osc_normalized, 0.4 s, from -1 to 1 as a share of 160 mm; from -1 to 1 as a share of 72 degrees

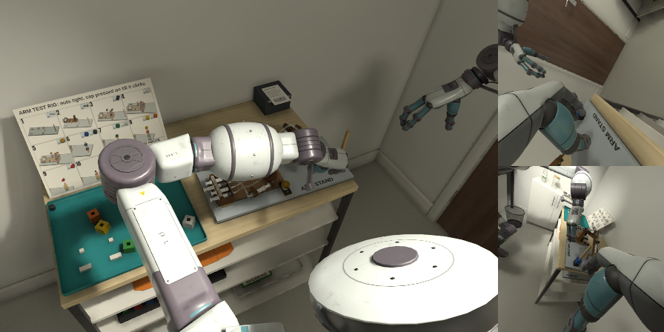R 805 -449 223, 0 1 -100, 9 100 1, 119, tips 21 -14 152, 30 130 154, 6 130 155. L 728 -102 121, 46 5 -89, -12 99 -1, 42, tips 21 -27 153, 33 -89 155, 9 -89 154. Base. Camera -36 240 1015, 66 -9 -75, -10 -99 4

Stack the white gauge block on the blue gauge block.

[0.000, 0.000, 0.000, 0.000, 0.000, 0.000, -1.00, 0.000, 0.000, 0.000, 0.000, 0.000, 0.000, 0.000, 0.000, 0.000, -0.188, 0.549, -0.007, 0.001, -0.002, -0.081, 0.29, 0.000, 0.000, 0.000, 0.000, 0.000, 0.000, 0.000, 0.000, 0.000, 0.000, 0.000, 0.000]
